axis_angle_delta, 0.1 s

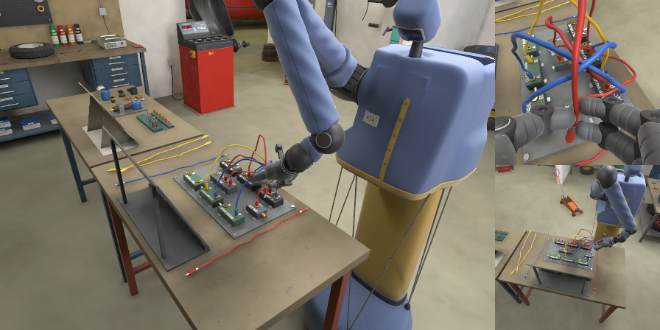R 540 -163 174, -13 -67 -73, -93 34 -15, 0, tips 0 -14 159, 15 9 161, -15 9 160. Base. Camera 1197 581 830, -52 -68 -51, -80 60 1

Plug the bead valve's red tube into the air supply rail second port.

position: 0.1 -2.8 4.1; rotation: 0.45 -0.61 -0.65 11.7; thumb: 0.0 0.5 -0.3; index: 0.0 -0.4 -0.1; middle: 0.0 -0.3 -0.2
